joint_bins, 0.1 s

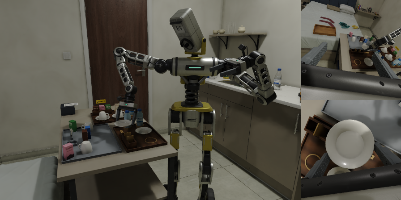R joints 14 109 -60 133 -144 37 86, 287 -428 110, 38 -14 -91, -35 -94 -1, 107. L joints 48 37 -15 117 -81 73 -13, 426 84 446, 24 -93 -29, -96 -27 7, 110. Torso joints 475. Base. Camera 1488 -104 587, -96 -13 -26, -13 99 -1

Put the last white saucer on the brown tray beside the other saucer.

125 126 133 131 129 127 116 241 128 128 128 128 128 128 128 255 128 128 128 128
